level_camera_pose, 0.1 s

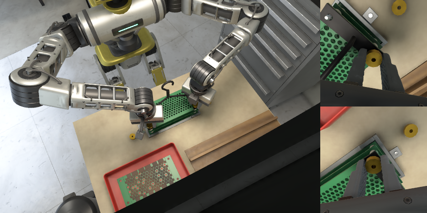R -79 768 289, 0 100 0, -100 0 -5, 23. L 100 768 373, 0 100 -1, 83 0 -55, 23. Base. Camera 850, -5 90 43, 100 5 0
R480692322500600500400500495023 L525692343500600499583500445023 B500500500

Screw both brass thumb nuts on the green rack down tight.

R480692322500600500400500490034 L525692343500600499586500448034
